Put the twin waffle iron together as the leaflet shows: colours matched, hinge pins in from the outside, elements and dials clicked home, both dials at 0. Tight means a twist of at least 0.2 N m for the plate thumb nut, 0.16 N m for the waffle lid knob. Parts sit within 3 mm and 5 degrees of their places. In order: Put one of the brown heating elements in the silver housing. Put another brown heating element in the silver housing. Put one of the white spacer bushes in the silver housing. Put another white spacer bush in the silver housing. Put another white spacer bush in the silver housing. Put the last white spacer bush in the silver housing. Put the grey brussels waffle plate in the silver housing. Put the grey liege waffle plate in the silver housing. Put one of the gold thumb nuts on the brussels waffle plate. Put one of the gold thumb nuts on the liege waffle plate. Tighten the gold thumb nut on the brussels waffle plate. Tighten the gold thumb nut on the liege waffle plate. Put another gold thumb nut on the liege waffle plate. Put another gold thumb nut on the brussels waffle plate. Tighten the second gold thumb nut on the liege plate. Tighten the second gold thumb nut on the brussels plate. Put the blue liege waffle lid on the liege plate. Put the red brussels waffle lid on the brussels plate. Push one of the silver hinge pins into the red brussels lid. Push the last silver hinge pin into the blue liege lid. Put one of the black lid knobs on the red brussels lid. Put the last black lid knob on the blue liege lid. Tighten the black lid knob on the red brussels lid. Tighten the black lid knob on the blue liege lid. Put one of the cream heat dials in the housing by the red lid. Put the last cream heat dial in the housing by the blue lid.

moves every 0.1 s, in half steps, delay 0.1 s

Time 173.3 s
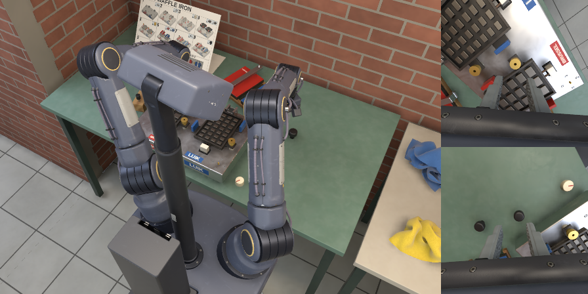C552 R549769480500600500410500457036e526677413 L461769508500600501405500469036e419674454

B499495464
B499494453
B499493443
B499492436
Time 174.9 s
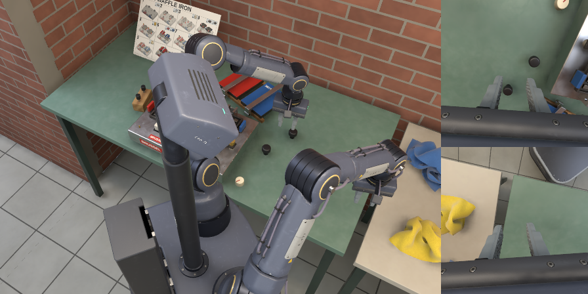C552 R607769401500600500403500524036e547677364 L557769478500600501407500536036e490673462

B503502489
B509506476
B516510459
B521512447
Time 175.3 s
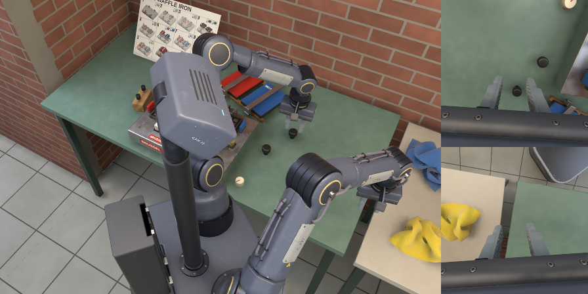C552 R611769396500600500404500529036e549677363 L565769476500600501409500542036e500674465

B523513442
B521512446
B516510457
B510506475
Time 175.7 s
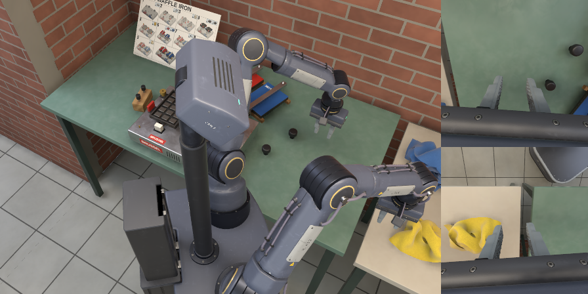C552 R622770383499600500410499544036e555677360 L590769470500600501417500556036e522673469

hold
hold
hold
hold
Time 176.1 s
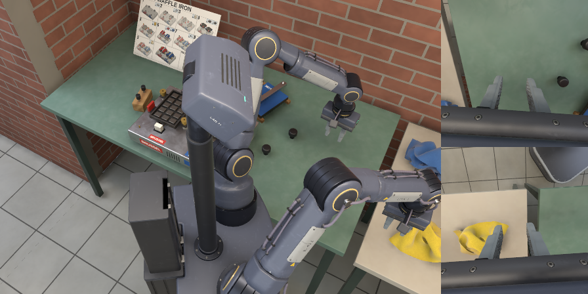C552 R623769381500600500412500547036e555677359 L593769468500600501419500558036e524673469

hold
L484506519500480500512
R497498497 L468514542500456500500
L453524566500434500500
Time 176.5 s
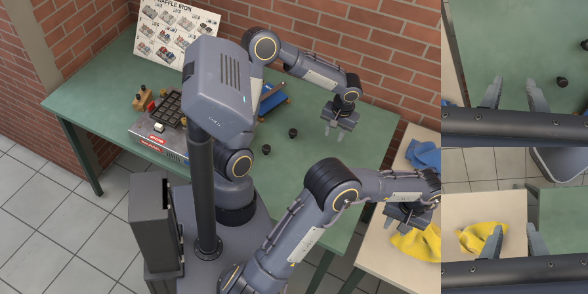C552 R623769381499600500412500547036e556677360 L591770471500600501413500549036e522673469

L446530581500420500500
L440534587500414500500
L441534586500416500500
L441532586500414500500
